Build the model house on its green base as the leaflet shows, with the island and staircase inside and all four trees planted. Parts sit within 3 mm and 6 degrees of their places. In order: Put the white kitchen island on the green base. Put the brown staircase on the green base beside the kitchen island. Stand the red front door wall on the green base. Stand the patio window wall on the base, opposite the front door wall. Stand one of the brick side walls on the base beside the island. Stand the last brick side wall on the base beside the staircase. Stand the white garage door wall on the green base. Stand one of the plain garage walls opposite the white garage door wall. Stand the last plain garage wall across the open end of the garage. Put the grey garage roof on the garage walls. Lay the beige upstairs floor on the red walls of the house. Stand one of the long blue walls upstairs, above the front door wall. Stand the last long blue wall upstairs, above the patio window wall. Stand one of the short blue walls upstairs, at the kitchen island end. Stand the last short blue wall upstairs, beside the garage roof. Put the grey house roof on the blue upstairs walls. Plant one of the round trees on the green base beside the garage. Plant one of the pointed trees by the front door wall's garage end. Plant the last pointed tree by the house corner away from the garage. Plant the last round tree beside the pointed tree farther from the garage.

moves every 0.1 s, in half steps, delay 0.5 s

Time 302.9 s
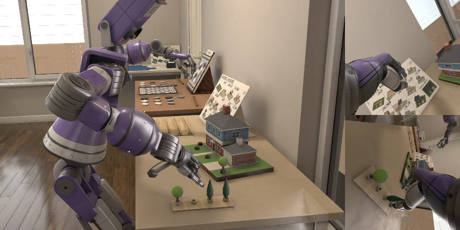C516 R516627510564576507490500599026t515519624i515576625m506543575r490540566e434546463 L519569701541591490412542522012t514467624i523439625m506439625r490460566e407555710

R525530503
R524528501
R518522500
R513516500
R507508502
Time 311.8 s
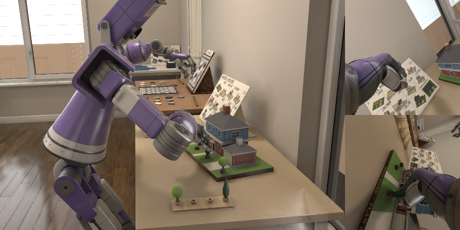C516 R532634599563577500501499600009t515529624i515562626m506544563r490542556e496590501 L519569701541591490412542522012t514467624i523439625m506439625r490460566e407555710

Rm500499506r500499505
R494494499m500500506r500499505
R487484500m500502505
R477468500m500500502e505490496
R462452500m500501502e507486497
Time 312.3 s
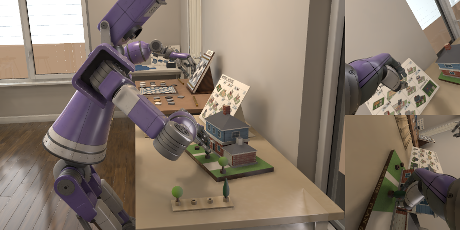C516 R532634599563578500501499600019t515523624i515570625m506544566r490541560e496590501 L519569701541591490412542522012t514467624i523439625m506439625r490460566e407555710

R463456499e506490498
R477474500e504496502
R493490501
hold
hold
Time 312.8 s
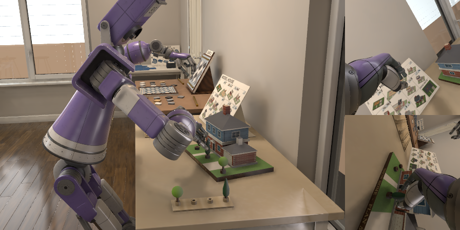C516 R529630598563578500501499600019t515523624i515572626m507543573r490540566e496589500 L519569701541591490412542522012t514467624i523439625m506439625r490460566e407555710

hold
R500474490500498500500
R504448473500494500500t500499500i500501500
R527442445500486500500
R548448420500480500500t500498500i500501500
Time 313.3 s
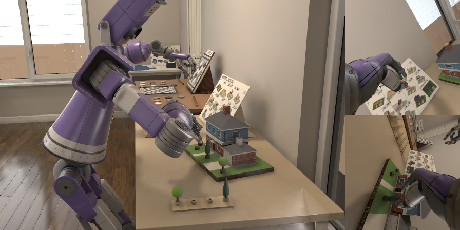C516 R524624598563578500502499600020t515523624i515571626m507544574r490540566e497587500 L519569701541591490412542522012t514467624i523439625m506439625r490460566e407554710

R557460405498476501500
R559468398498474501500t500498500i500501500
R553476400501476502500t500498500i500502500
R541484408503478500500
R532490407502478499500t500498500i500502500
